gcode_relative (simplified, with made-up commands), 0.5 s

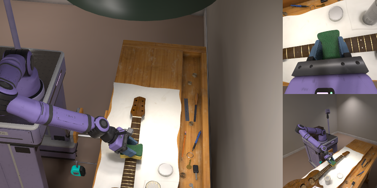R 801 -381 93, 76 0 -64, 0 -100 -1, 46. Camera 894 -1432 1484, -4 71 -71, 99 10 3

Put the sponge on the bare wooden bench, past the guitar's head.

G91 G1 X-0.3 Y73.4 Z0.1 A0.0 B0.0 C0.0 S43.9
